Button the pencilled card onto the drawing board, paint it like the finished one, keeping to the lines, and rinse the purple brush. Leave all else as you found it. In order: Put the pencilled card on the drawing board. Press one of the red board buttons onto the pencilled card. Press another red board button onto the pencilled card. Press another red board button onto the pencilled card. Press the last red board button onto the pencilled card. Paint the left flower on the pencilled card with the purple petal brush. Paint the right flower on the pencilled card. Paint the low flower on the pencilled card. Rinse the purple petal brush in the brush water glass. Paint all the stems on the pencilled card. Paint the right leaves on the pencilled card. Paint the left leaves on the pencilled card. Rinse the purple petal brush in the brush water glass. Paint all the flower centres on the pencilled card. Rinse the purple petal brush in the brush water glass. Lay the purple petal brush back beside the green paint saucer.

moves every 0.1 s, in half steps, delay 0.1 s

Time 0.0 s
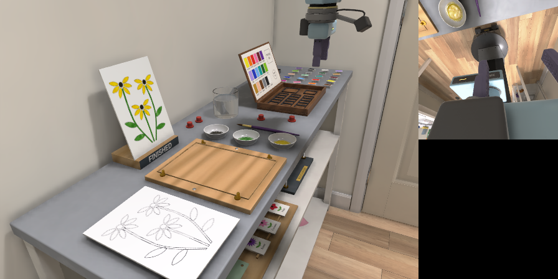C526 R561545429500600499551501586072e609448382

hold
R500494500
R500480500e500482500
R500468500e499464502
R500464500e498460503
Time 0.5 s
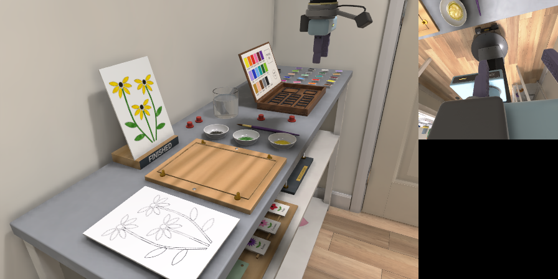C526 R561542429500600499551501586072e609447382

R500474500e499472502
Re498488499
hold
hold
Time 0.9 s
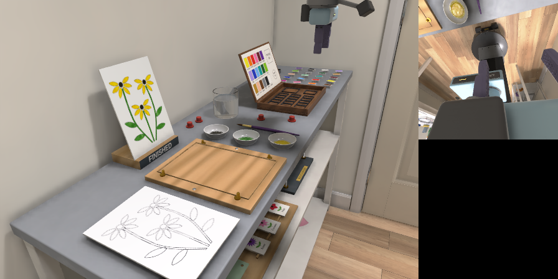C526 R561537429500600499551501586072e609440382

hold
hold
R492502487501492506478
R482504469504482512460
R468508443509468523460
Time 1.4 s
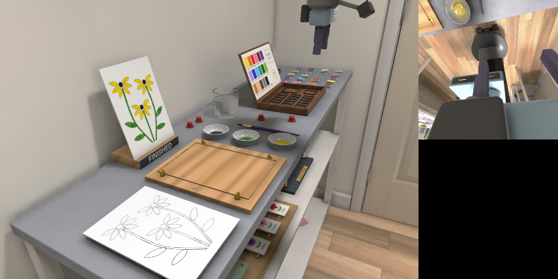C526 R559538427497600500548501588066e609440382

R455514423513456532460
R444518406517450537470
R442522403518452538500
R447524409519460534500
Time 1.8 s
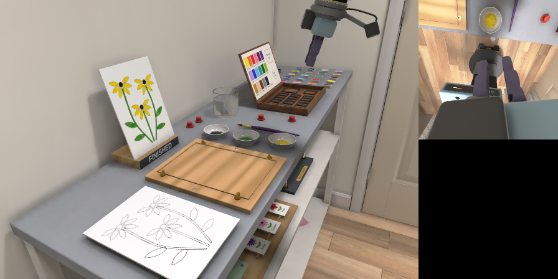C526 R548542408470595505513499599018e615437374

R452522416519466529500
R451524418521470526500
R450528412526472526500
R447532406529472526500
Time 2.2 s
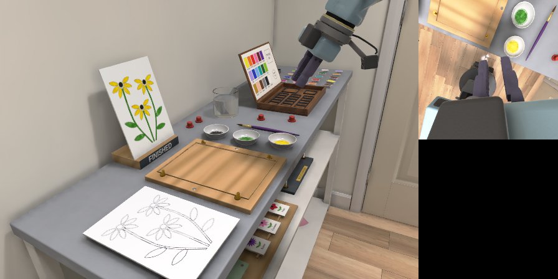C526 R540546392452587510493485599018e614438373

R449532410529474521500e434518502
R451534414531478518500e421526494
R456534421532482516500e412532478
R457536420535484513500e405536462
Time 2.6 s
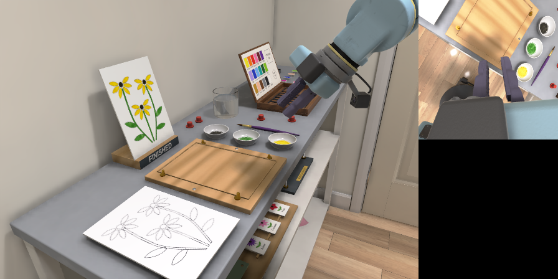C526 R529554373437575518480461590018e600441373

R457536422537484510500e402544449
R456540421541486507500e402552434
R453544417544486505500
R453548415548484503500
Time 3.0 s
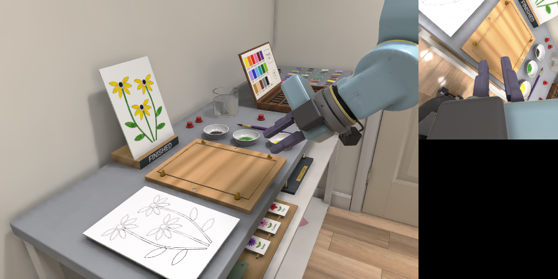C526 R519563353429562532473433569018e575455357

R452550412552484500500
R453554410553486499500
R455556411549486498500e445588393
R460554426537488498500e457582420
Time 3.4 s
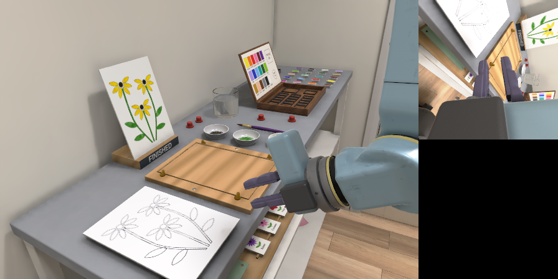C526 R510573336425549544467414539018e563468338

R464552446525492497500
R469544470514496497500
R478534490506500499500
R486522503502500501500
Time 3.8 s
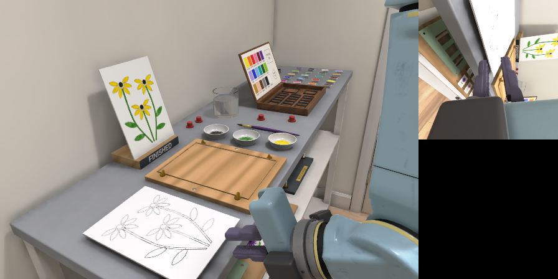C526 R503584327423543548464410522018e556483325

R492514505
hold
R499502502
hold
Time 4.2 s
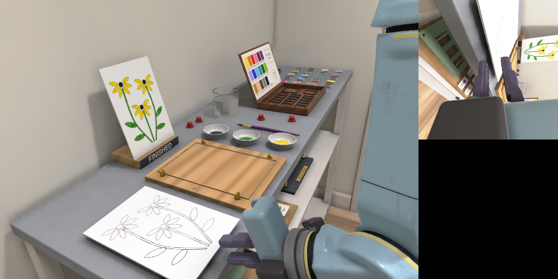C526 R502586327423542548464409522018e554487324

R500500500
hold
R496502502
R493506507
R489510514
R487510516499498497500
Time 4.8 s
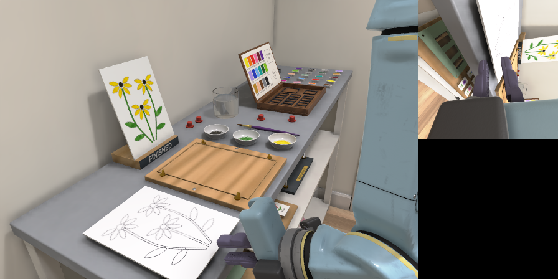C526 R501587328423542548464409522018e553487325

R487508513
R487506508500500500500
R487502506
R487502508
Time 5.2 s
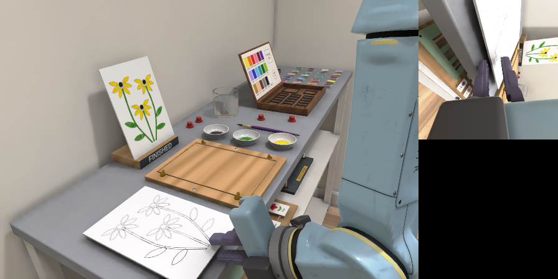C526 R498588330423543548463410522018e551489327

R489500510502500501500
R491496506505500508500
R492484505513500520500
R495474504520500532500e504526457
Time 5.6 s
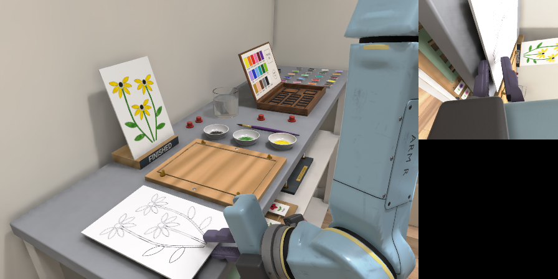C526 R496588332421538549467408519018e551490327

R497474501520500532500
R497480501515500524482
R498486499508500513500
hold
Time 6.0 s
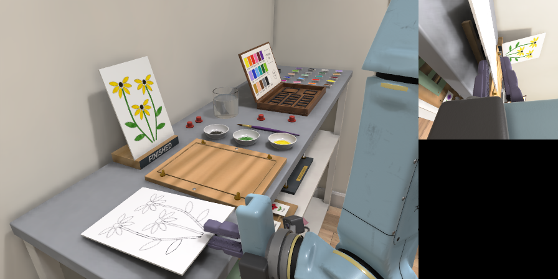C526 R495583332416515552487401507014e552495318

hold
hold
hold
hold
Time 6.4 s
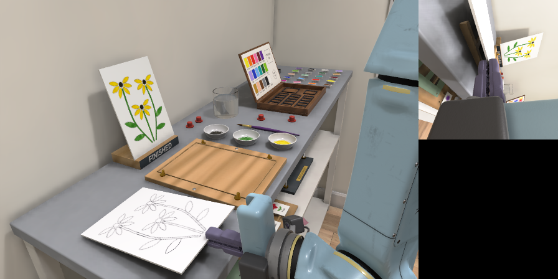C526 R495582332416515552487401507002e552495317

R500496500502500504500
R501488503504500505500
R505480508505500508500
R510476518505500510500
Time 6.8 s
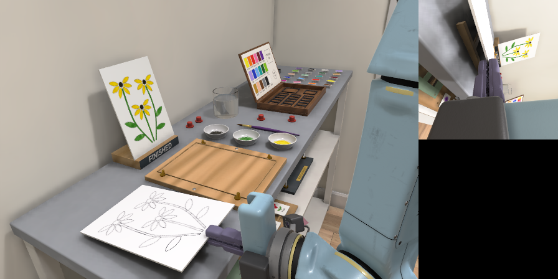C526 R495581333415512552489401505002e553495317

R520482535505500508500
R529488550504500505500
R538494563
R542500570e492498519
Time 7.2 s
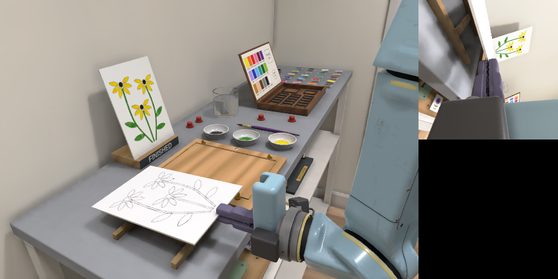C526 R501577343415506552495400502002e554493317

R545502574e488500523
R545502574e487504520
R546500573e488508518
R546502573e485514519
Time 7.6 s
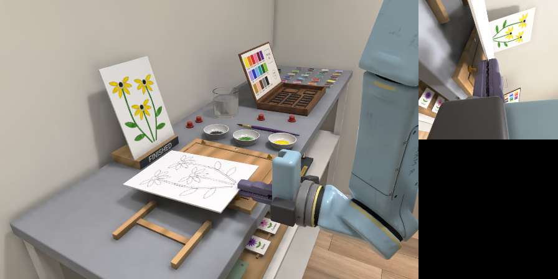C526 R509577357415506552495400503002e552493320

R543502573e483518522
R542504570
R535506556
R527506543
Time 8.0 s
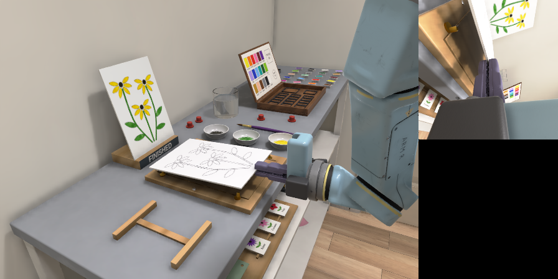C526 R518578373415506552495400502002e548497325

R513508525
R505506510
R503504502
hold
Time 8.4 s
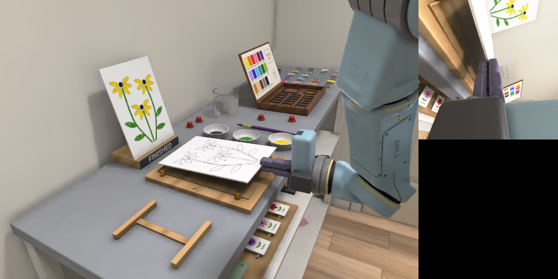C526 R521579377415506552495400502002e546501326

hold
hold
R496502500502498501500
R494504498
R497510498501498498500
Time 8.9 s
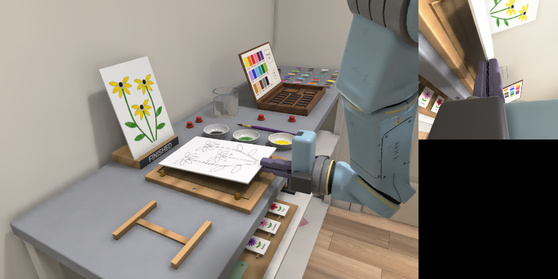C526 R521580377415505552495400502002e546501326

R498514499
R500514500
R500512500
R500510500
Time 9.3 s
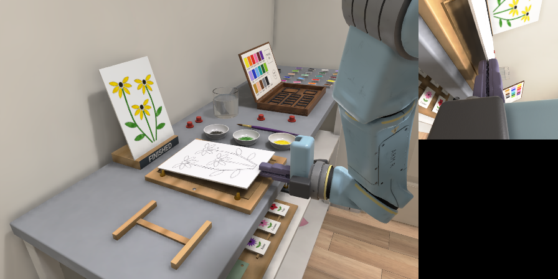C526 R521582377414506551494400501002e545504325

R500506500500500500511
hold
hold
hold
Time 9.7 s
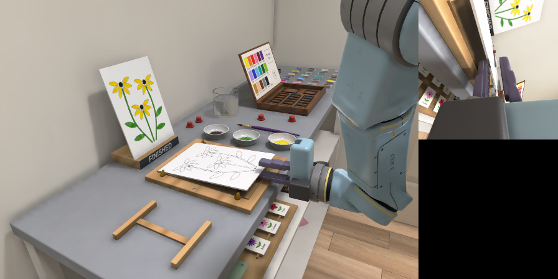C526 R520583377414506552494400502017e545506325

R500502500498500499500e498496511
R498502499494500491500
R500500500489500481507
R499498502482500469500
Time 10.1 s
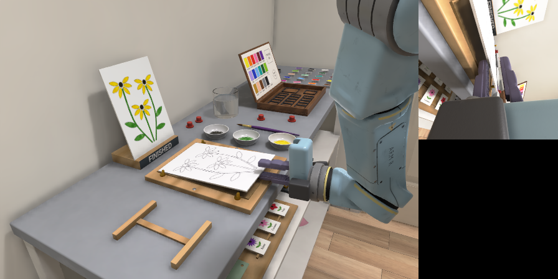C526 R520584377415511551489401505017e544503328

R499502502476500460510
R500502500472500455500
R503502499472498455500e546400594
R503502499472498455500e550412606
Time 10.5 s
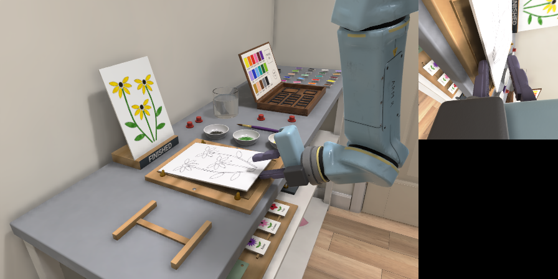C526 R520584377424544547461410522027e550484343

R502504501473500457500e552428603
R502502497476500460500
R505502496479498467503
R509502494485500479500
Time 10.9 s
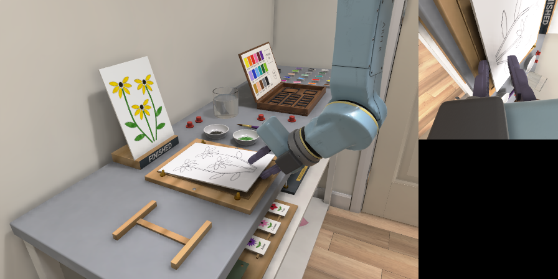C526 R521585376443575534435434537027e562466363

R508502495493500488500
R508496495496500495500
R507486500
R511476512494508498500
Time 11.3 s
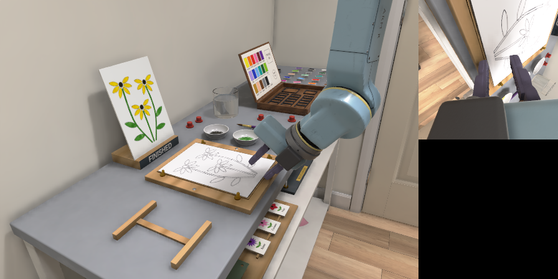C526 R523584376447579531432439539030e564464364

R519472526487516499500
R529472555475530498500e545466555
R536478581466542497500e550468578
R539484594463550495500e553476580
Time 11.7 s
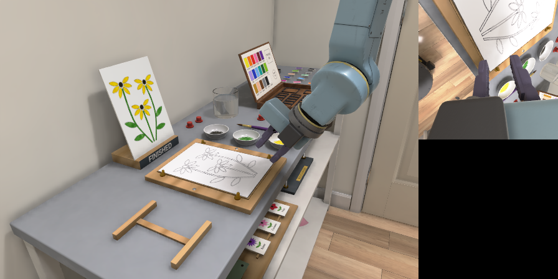C526 R528579384453584529439446558030e571458370

R541490598461554494500
R543492599462558492500
R543494602464560489500
R543496599467560488500
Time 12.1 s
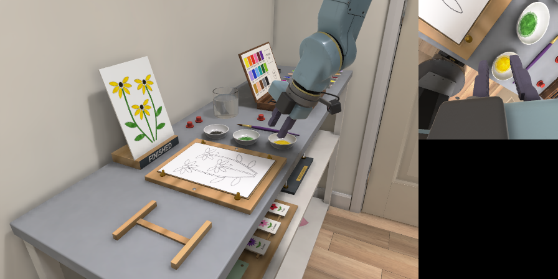C526 R536577406469593520469470590030e581454385

R542500597470560488500e482512502
R545502600472562484500
R545504600476562482500
R543506599480558482500
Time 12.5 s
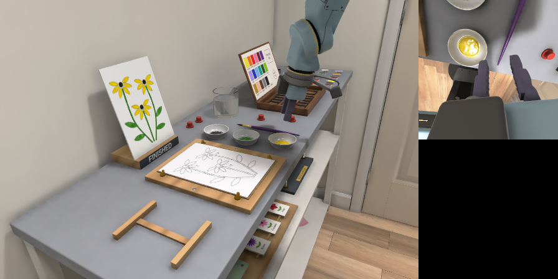C526 R545576427485598509511492599030e578456387

R543510599484552485500
R540514593487540487500
R533516581492530490500
R522514555496518495500e484532532
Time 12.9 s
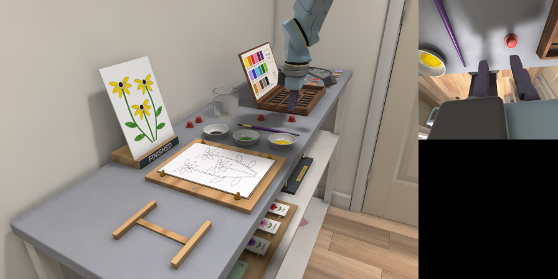C526 R553579448498600501545500589030e571466395

R513510528499508497500e489520517
R505506510
R502502504500500500500
hold
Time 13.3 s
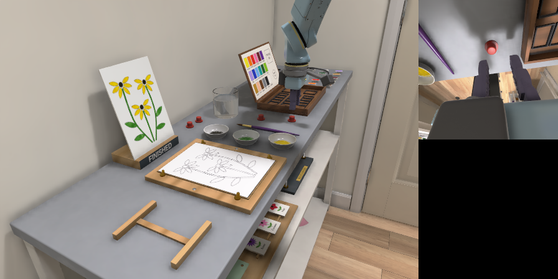C526 R556581454500600500550500587030e569470400

R498500499
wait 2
R498508499
R498516499
R497526498
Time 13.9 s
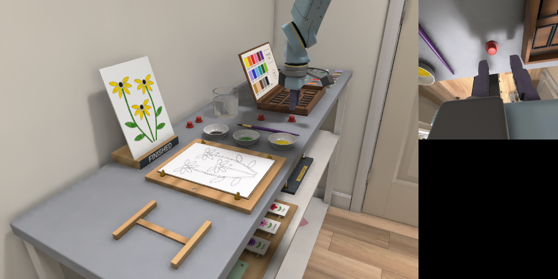C526 R555582454500600500550500587030e568471400

R497530498
R497528498
R500522500
R500518500
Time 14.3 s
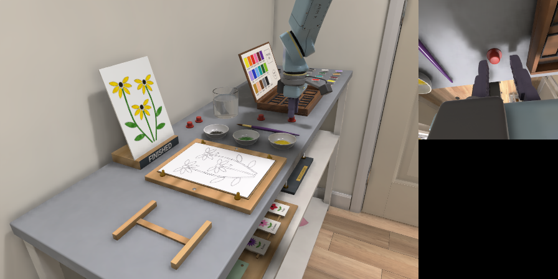C526 R555587454500600500550500587030e567474402

R500512500500500500470
hold
hold
R500500500
